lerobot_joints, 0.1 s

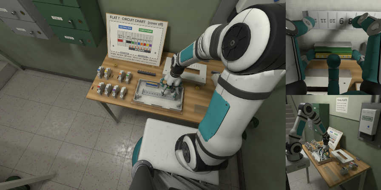R joints -16 20 128 3 35 -23, 436 118 50, -6 1 -100, 80 60 -4, 73, tips 0 -65 147, 62 -20 147, 29 38 147, 13 -17 93, -45 -16 147. Torso joints 685. Base. Camera 2 201 760, 43 10 -90, 23 -97 0
{"j1.pos": -16.2, "j2.pos": 19.6, "j3.pos": 127.8, "j4.pos": 2.7, "j5.pos": 35.4, "j6.pos": -22.8, "grip.pos": 46, "thumb_x.pos": 0.0, "thumb_y.pos": -65.1, "thumb_z.pos": 146.6, "index_x.pos": 62.2, "index_y.pos": -20.4, "index_z.pos": 147.0, "middle_x.pos": 29.3, "middle_y.pos": 38.3, "middle_z.pos": 147.3, "ring_x.pos": 12.5, "ring_y.pos": -16.6, "ring_z.pos": 93.0, "little_x.pos": -44.5, "little_y.pos": -16.4, "little_z.pos": 146.8, "t1.pos": 684.7, "forward.pos": 0.0, "left.pos": 0.0, "turn_left.pos": 0.0}

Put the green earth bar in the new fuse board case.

{"j1.pos": -16.8, "j2.pos": 18.2, "j3.pos": 130.4, "j4.pos": 1.7, "j5.pos": 31.3, "j6.pos": -21.5, "grip.pos": 37, "thumb_x.pos": 0.0, "thumb_y.pos": -65.2, "thumb_z.pos": 146.5, "index_x.pos": 62.5, "index_y.pos": -20.5, "index_z.pos": 147.0, "middle_x.pos": 16.3, "middle_y.pos": 33.3, "middle_z.pos": 144.3, "ring_x.pos": 12.6, "ring_y.pos": -16.6, "ring_z.pos": 92.7, "little_x.pos": -39.5, "little_y.pos": -4.4, "little_z.pos": 143.7, "t1.pos": 684.6, "forward.pos": 0.1, "left.pos": 0.0, "turn_left.pos": 0.0}
